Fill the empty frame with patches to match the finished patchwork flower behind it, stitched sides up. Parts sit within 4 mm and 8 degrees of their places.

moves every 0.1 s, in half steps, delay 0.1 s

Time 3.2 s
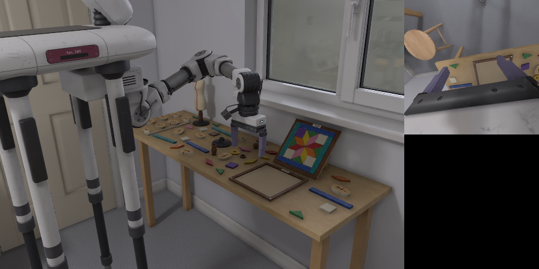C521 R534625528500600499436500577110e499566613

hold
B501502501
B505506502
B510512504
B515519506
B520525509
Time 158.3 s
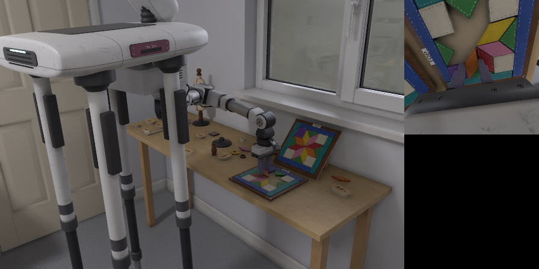C521 R559681594500600500420500440030e496609657

hold
R499502502
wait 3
R500500500500498500505
hold
hold
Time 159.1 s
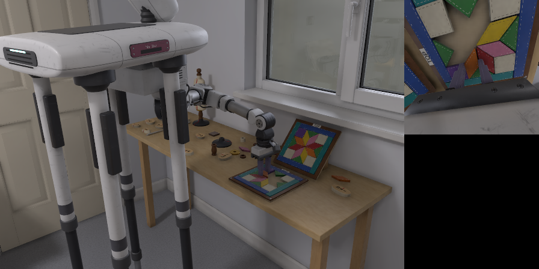C521 R559682594500600500420500439030e495609657

hold
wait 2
R500490500
R499480502
R500468510
R504464522500496500510
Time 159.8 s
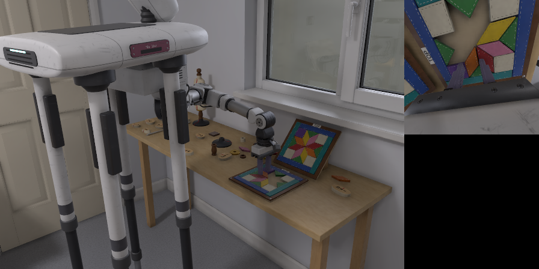C521 R559679594500600500421500439035e495607658

R510472551500490500500
R514486578499484502500
R521496610499478502500
R524500629500474500500e446496514
R526504638502472501500e450502512
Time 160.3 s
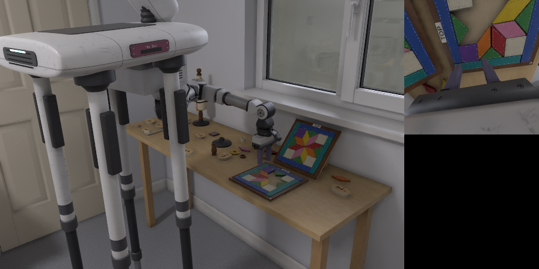C521 R562675612500600499429499430045e485604661

R522508633502474501500
R520520611500478500500
R515532586501484498500
R510534551500490500500
R504526525
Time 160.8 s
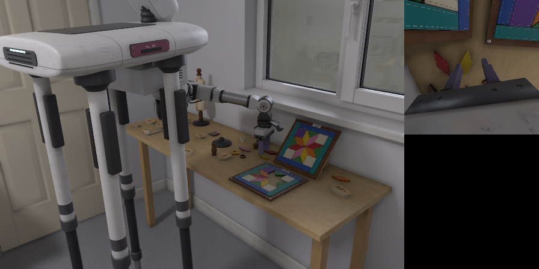C521 R567679641500600500443500418045e479606662

R503514507500498500500
hold
hold
hold
hold
R500506500
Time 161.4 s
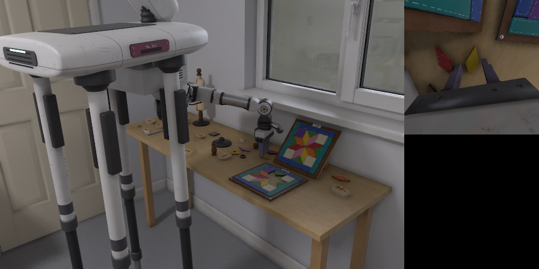C521 R567682642500600500444500417045e479607662

R498514499
R498516499
R500512500501500498482
hold
hold
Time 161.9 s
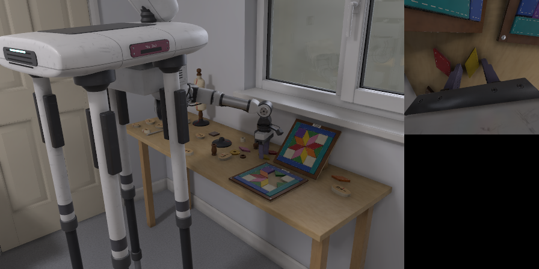C521 R567684642500600500444500417045e479608661

hold
hold
hold
R500498500
R500488500
R498476499
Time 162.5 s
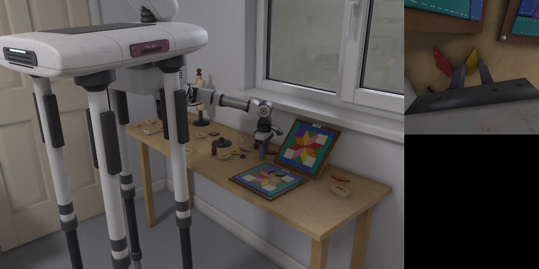C521 R567684642501600500444500417030e479608662

R500460490502506501500
R499450477502514501500
R500454448500532500500
R499468421499552502500
R498486388499572502500e543496491
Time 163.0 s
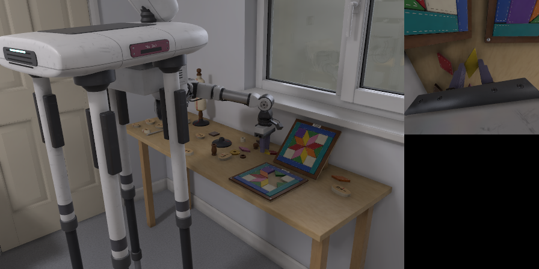C521 R567674633500600500428500430030e481602662

R500496368500586500500e555500487
R498502360500590500500e566504483
R499504365500588500500
R499514387500574500500
R498524413500556500500
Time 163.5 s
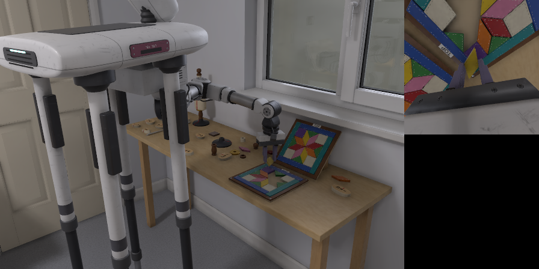C521 R567674601500600501400500495030e498602657

R498526447499534502500
R501520471497518500500
hold
R500504497
hold
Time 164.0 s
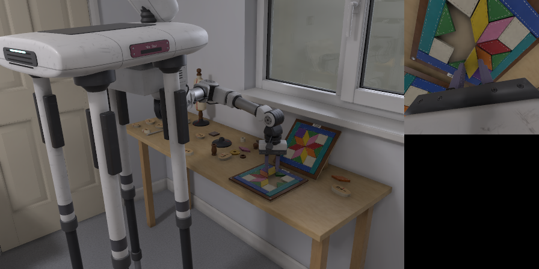C521 R567678593500600500401500512030e502605655

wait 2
R502504501
R502510501
R500514500
R500514500
R500512500
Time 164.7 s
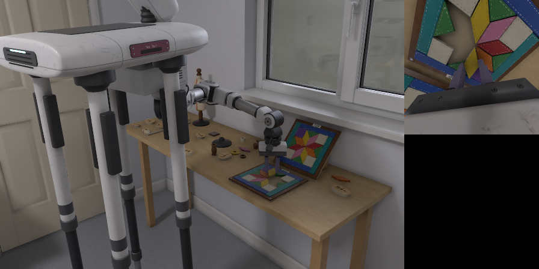C521 R567681593500600500401500512030e502606655

hold
R500508500
hold
hold
hold
R502500501500500500505
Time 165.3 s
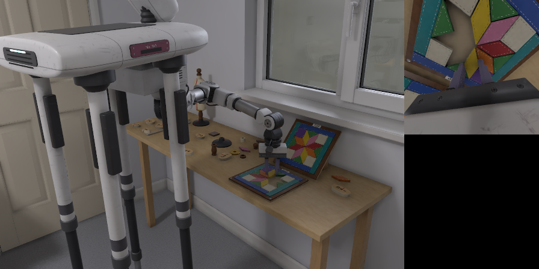C521 R567682593500600500401500512030e503606655

hold
hold
hold
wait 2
R498488499
R501476498
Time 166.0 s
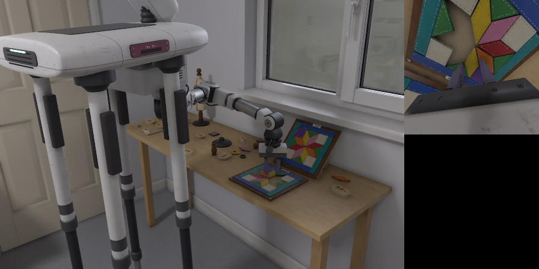C521 R567681593500600500401500512035e503606655

R508458496504502501500
R518448488507506500479
R541450473514510500500
R566462461520516502500
R596480450529522501500e622474417
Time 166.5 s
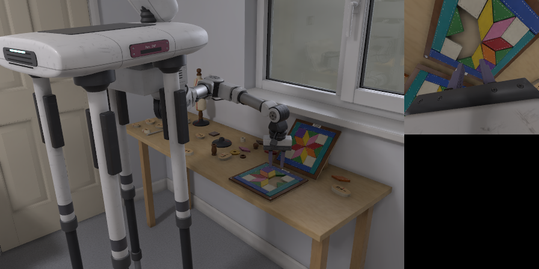C521 R575670588499600509402498518034e514598649

R616492450533526499500
R628500458537526496500
R634500469538528495500
R639500483537528492500
R644500496539528490500
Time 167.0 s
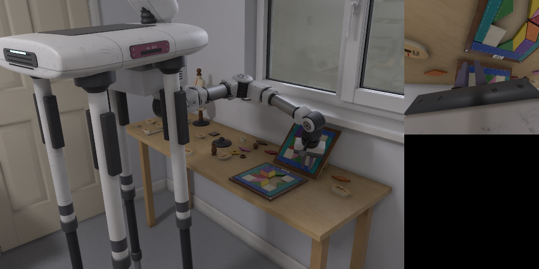C521 R607669579507593537408491539014e542593622

R644506511538528488500
R637514520534528487500
R614534526526524487500
R588550525520518489500
R555550519513512492500
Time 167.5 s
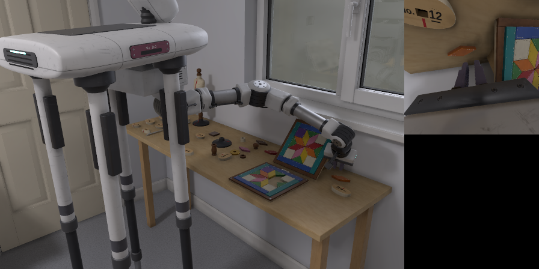C521 R637674584524579557417487553014e553598600

R529536511508506496500
R510520507
hold
R500502503
hold
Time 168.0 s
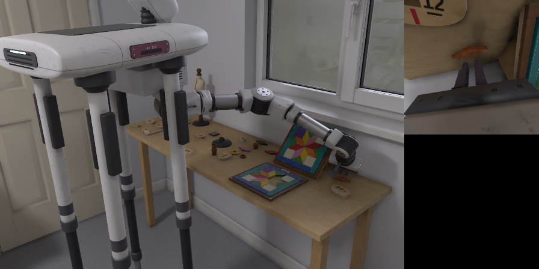C521 R641678585527576559418486555014e553602596

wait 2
R500504503
R502510504
R505518511
R506520512
R501514508
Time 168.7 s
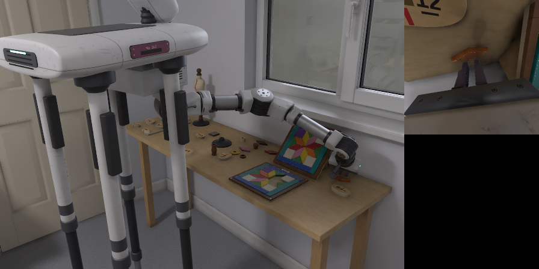C521 R642681587527576559418486555014e553604596

R493506495
R486500485
R482500477
R477500474
R477502474
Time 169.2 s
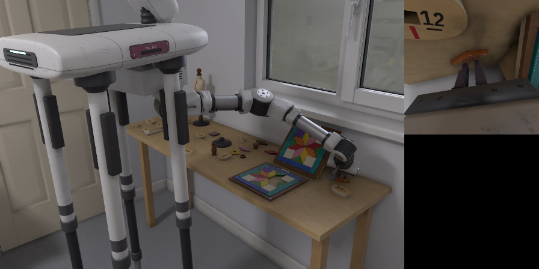C521 R638682583527576559418486555014e553603597

R482502480
R489502488
R495496494
R500490500
R503484502
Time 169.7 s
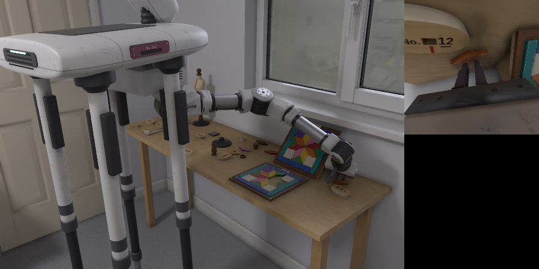C521 R636681581527576559418486555014e553602597

R503480502
R500474500496496502500
R497472500493488503531
R493480500485474507500
R490492498477460508500
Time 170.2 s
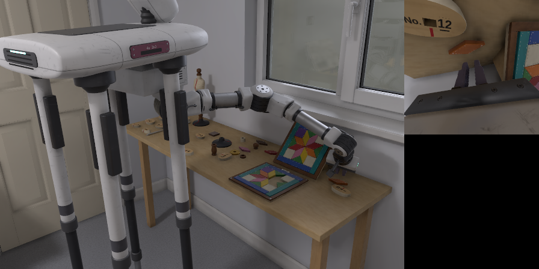C521 R635675581520580557414487549021e553599597

R486502492467444509500
R484506489459434506500
R488506486456428501500
R489504488455426495500
R492502487455428491500
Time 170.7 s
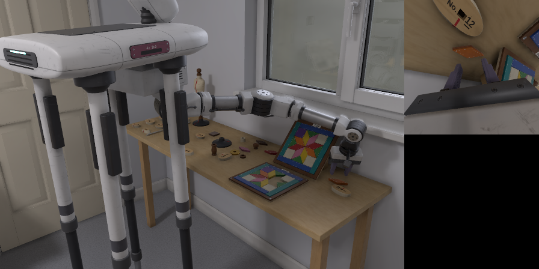C521 R632676578494596529400494499045e553604596

R495504487459432486500
R498512489467444484500
R499518492476456486500
R501520496485472490500
R502514497492486494500
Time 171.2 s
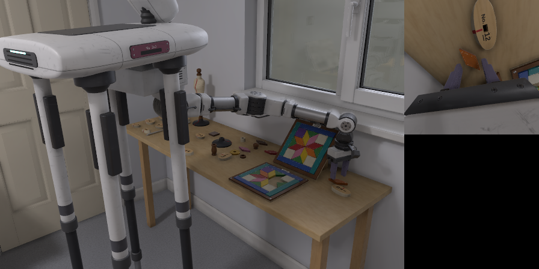C521 R631679576499600501410500456045e548608609

R500508497
R498504499
hold
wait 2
R503510502500496500500
R503518502500492500500
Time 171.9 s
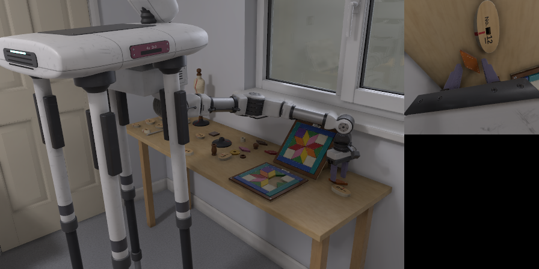C521 R631680575500600500411500455045e548609609

R503518502
R502510501501498498482
R500504500
R500502500500500500500
hold
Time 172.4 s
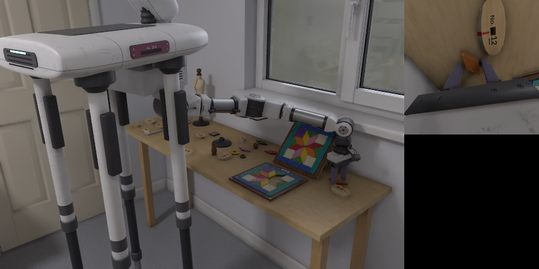C521 R632684576500600500413500451035e548611609

hold
hold
R500498500
R500490500e500502500
R497476500
R488460499500502500500
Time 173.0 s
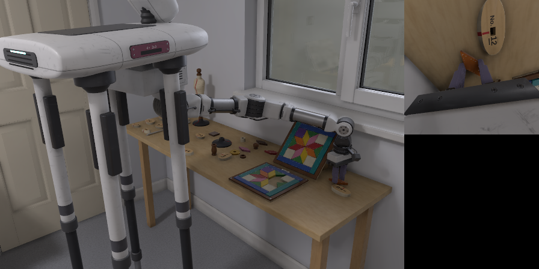C521 R632682576500600500413500451030e548611609

R476450500500506500500
R448454500500514500500
R417468500500524500500
R382484498500532500500
R360492497500538500500
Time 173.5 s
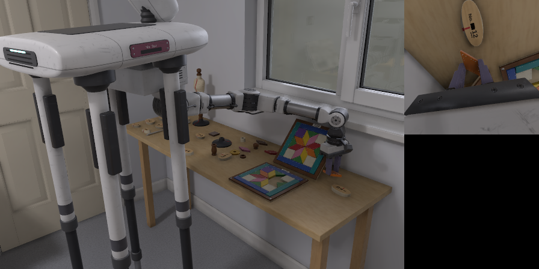C521 R619673575500600500407500462030e540606625

R346498497500542500500
R343500497500544500500
R346502497499542502500e426504570
R354506495499540502500e434504556
R379518495500534503500e446508543
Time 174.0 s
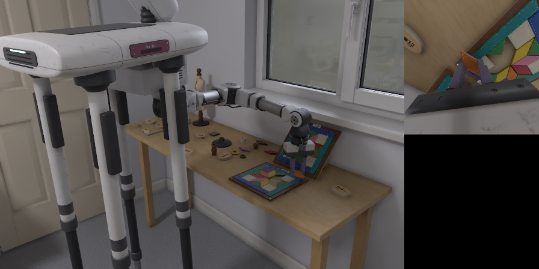C521 R582673574501600500400501497030e521606644

R407526496500526503500e457514531
R443528497499516502500e475514514
R470524498499508502500e484514508
R488514499e496506502
hold
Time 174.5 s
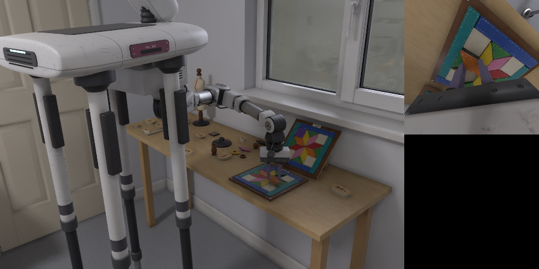C521 R565678573500600500401500513030e514609648

hold
hold
hold
R502504501
R500508503
R500514503
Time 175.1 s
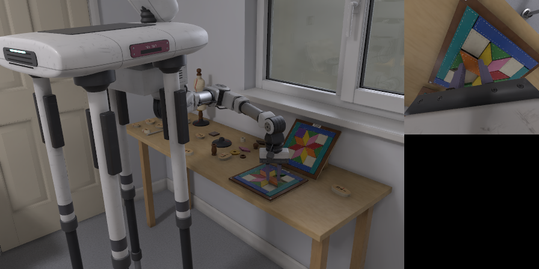C521 R565679573500600500401500513030e515609648

R500514500
R501512498
R501508498
R500504500
hold
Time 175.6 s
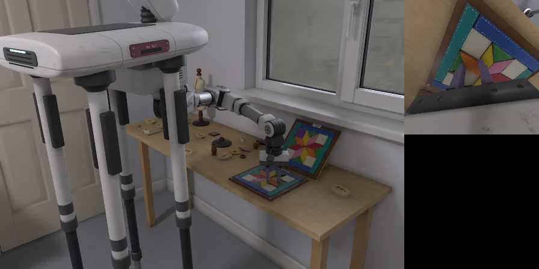C521 R565682573500600500401500513030e515610648

hold
R500500500500500500505
hold
hold
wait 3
R500492500
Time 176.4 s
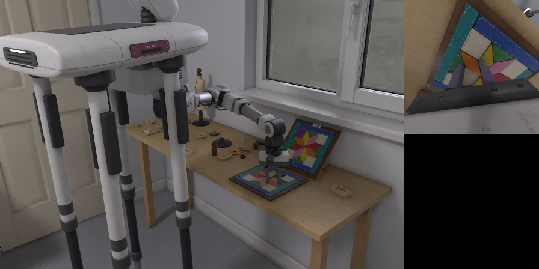C521 R565682573500600500401500513035e515610648

R499482502
R498470510500498500500
R496464524500496500505
R490472552500494500500
R485486580500490500500
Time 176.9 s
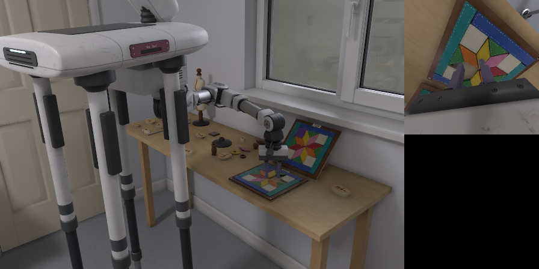C521 R564675578500600500401500511037e510606651

R481496611500486500500
R477500630500482500500e389488547
R474500641500480500500e381492541
R474500645502480501500
R474500648502482501500
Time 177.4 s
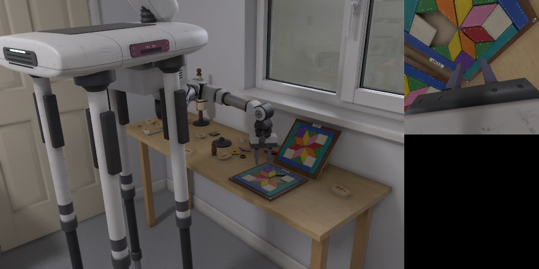C521 R558675610500600500400500496040e483603661

R473502647502482501500
R473502647500480500500
R474500645500480500500
R476502642500480500500e437502500
R477506633502482501500
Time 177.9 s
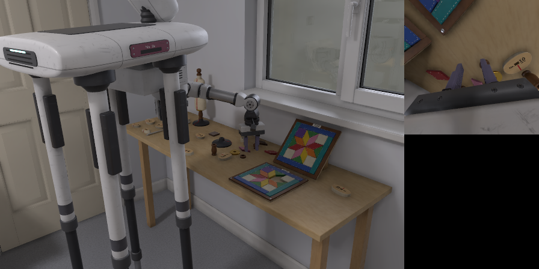C521 R550675647500600500402500479040e462600663

R481520611502486501500
R485532585500490500500
R490534552500492500500
R496526527
R500512507
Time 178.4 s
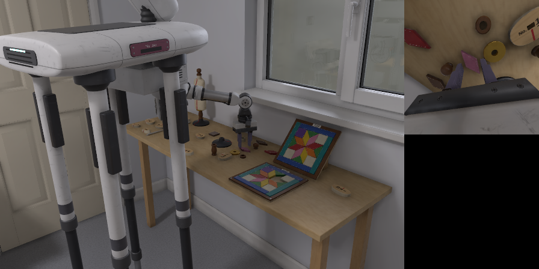C521 R546681666500600500404500471040e458603663

R500504503
R500500500
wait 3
R500508500
R502514501
R503514500500498500500
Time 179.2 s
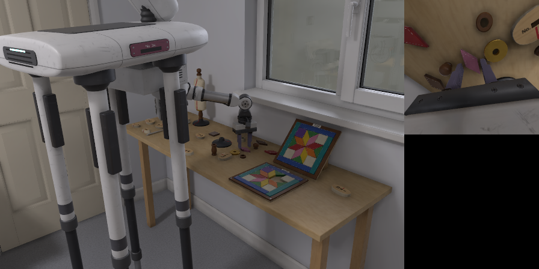C521 R546683666500600500404500471040e458604662

R501508498500498500487
R500504500
hold
hold
hold
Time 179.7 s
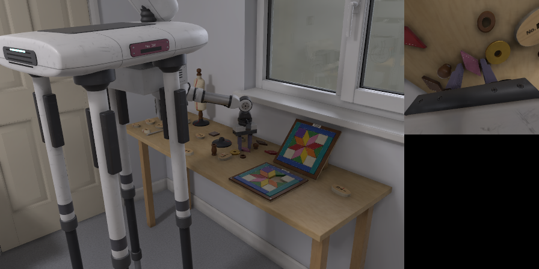C521 R547684666500600500405500470036e458605662

hold
R500498500
R500490500
R500476497
R502460490500496500500
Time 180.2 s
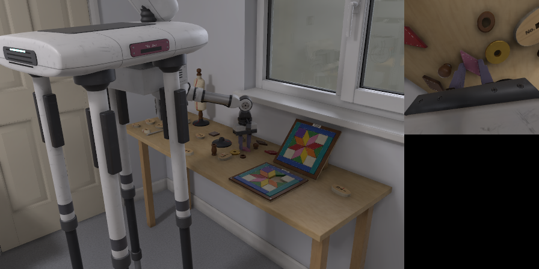C521 R547682666500600500405500470030e458604663

R506450477500490500500
R516456450500480500500
R525468420500468500500
R533484386500454500500
R541494365500444500500e563512500
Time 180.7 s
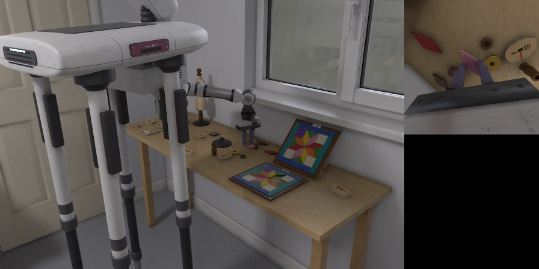C521 R552673651500600500413500450030e463599663

R545500353500440500500e581524496
R546502351500438500500e591522493
R546500351500438500500e604520485
R544502350498438499500
R545500353498438499500
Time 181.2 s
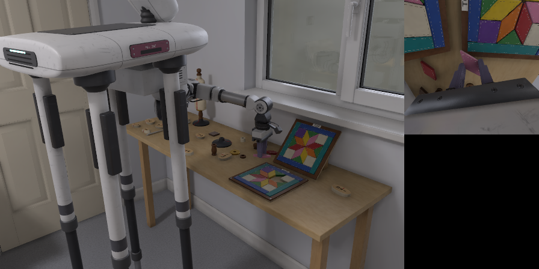C521 R563673614500600500450500414030e486605661

R542504363498442499500
R536514386500452500500
R526524414500462500500
R516526445498476499500
R508520471498488499500
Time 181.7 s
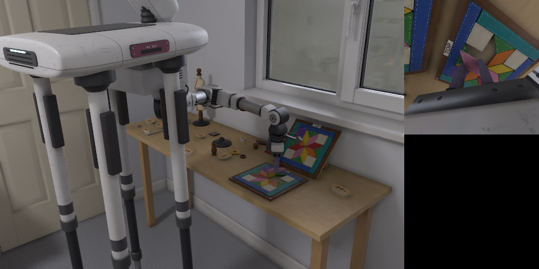C521 R572677587500600500485500401030e508610652

R503510492
hold
R500500500
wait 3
R500506500500498500500
R500510500
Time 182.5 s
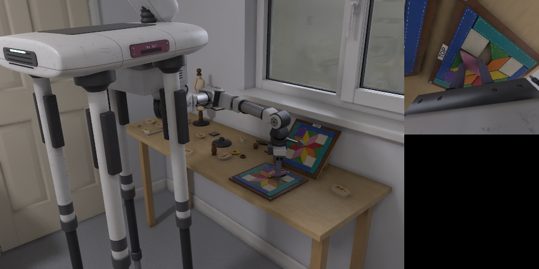C521 R572678586500600500487500401030e509611651

R500514500
R500514500
R500514500
R500508500
R500504500
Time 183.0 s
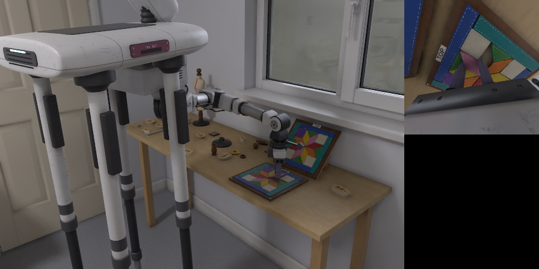C521 R572682586500600500488500401030e509613651

hold
hold
hold
R500500500500500500505
hold
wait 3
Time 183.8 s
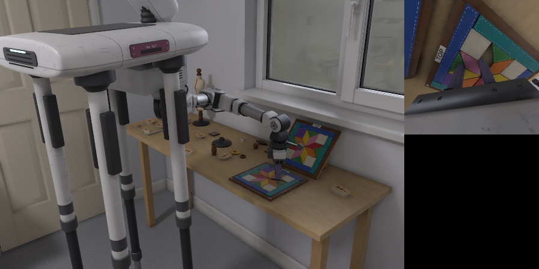C521 R572682586500600500488500401035e509613651

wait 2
R500490500
R499480502
R496468512500500497500
R490464528501500496510
R481472558499500492500e435490533
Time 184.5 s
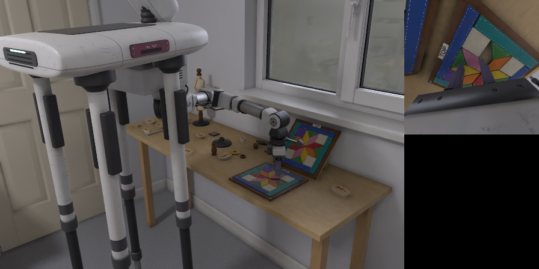C521 R571677589501600500488500401035e506610653

R474484586498500486500e400498542
R475496619497500480500
R483498639498502479500
R502500650497502476500
R520500653497502476500
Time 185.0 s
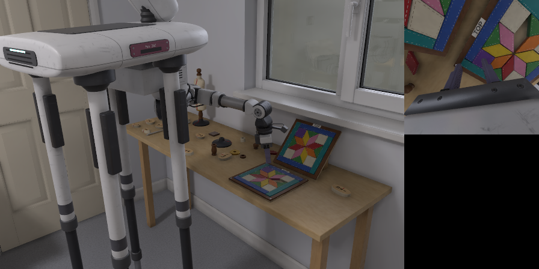C521 R566675618517598498486500401045e476609662

R540500648496502475500
R554504638497502476500
R557518613497500480500
R552530586499500484500
R538532551
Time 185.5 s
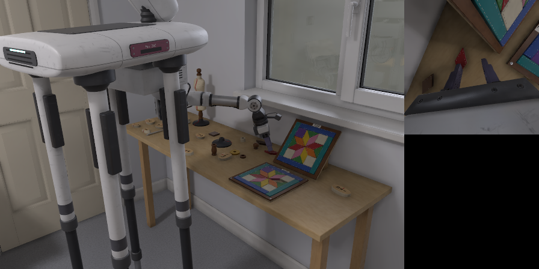C521 R578677650535594495486500401045e467614661

R522526525501500496500
R507514507500500497500
hold
R501500498
hold
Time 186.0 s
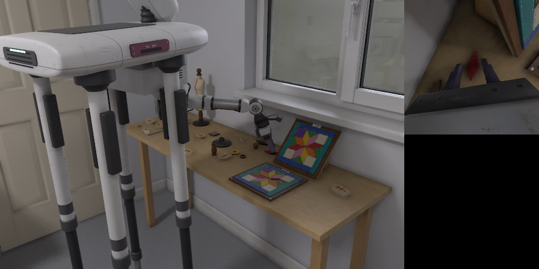C521 R580681653537593494485500401045e468617661

hold
hold
R498508499
R498514499
R498516499e502514497
R500510500500500500482e500512497
